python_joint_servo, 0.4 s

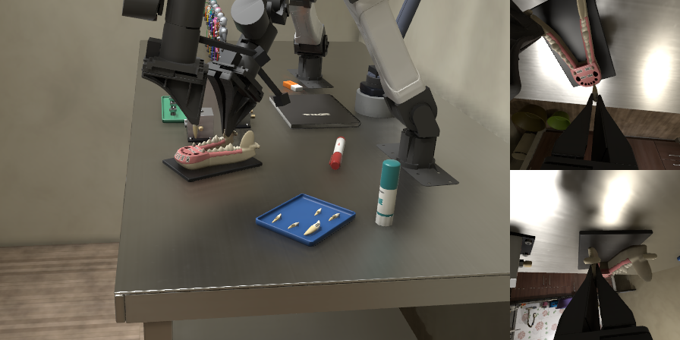R joints 60 54 50 38 104 17, 389 206 47, 52 40 -76, -61 79 0, 4. L joints 3 30 70 70 89 -8, 460 283 100, 16 -3 -99, 19 98 1, 7. Camera 616 1250 425, -24 -89 -39, -97 24 4
right.servo_j([1.042, 0.935, 0.870, 0.665, 1.818, 0.293])
right.gripper.move(0.004)
left.servo_j([0.051, 0.524, 1.228, 1.226, 1.553, -0.143])
left.gripper.move(0.007)

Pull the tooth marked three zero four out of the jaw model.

right.gripper.move(0.001)
left.servo_j([0.051, 0.534, 1.176, 1.286, 1.559, -0.139])
left.gripper.move(0.002)
